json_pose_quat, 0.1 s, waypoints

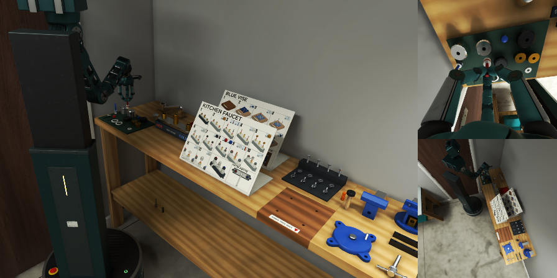R 514 -136 130, 0 0 -100, -99 -10 0, 2, tips 0 -10 152, 8 5 152, -8 5 152. Base. Camera -1285 -526 791, 89 -6 -45, -4 -100 5
{"arm": {"position": [0.514, -0.136, 0.130], "rotation": [0.001, -0.742, 0.671, -0.002], "gripper": 0.002, "thumb": [0.000, -0.010, 0.152], "index": [0.008, 0.005, 0.152], "middle": [-0.008, 0.005, 0.152]}, "base": [0.000, 0.000, 0.000]}

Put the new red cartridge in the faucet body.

{"arm": {"position": [0.480, -0.205, 0.144], "rotation": [0.001, -0.748, 0.664, 0.000], "thumb": [0.000, 0.004, 0.144], "index": [-0.011, -0.006, 0.139], "middle": [0.011, -0.006, 0.139]}, "base": [0.000, 0.000, -0.001]}
